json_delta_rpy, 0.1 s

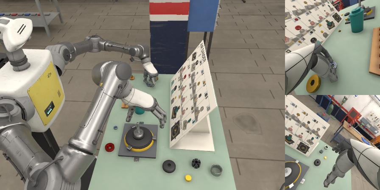R 587 -150 316, 0 0 -100, 100 0 0, 104, tips 9 -10 133, 25 112 135, 7 113 135, -11 113 131. L 528 428 3, -10 -14 -98, -77 64 -1, 10, tips 17 -32 122, 19 -69 123, 7 -47 73, -11 -44 65. Base. Camera 676 -686 910, -13 74 -66, 99 13 -4

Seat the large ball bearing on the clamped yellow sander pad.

{"left": {"grip": 0.00}}
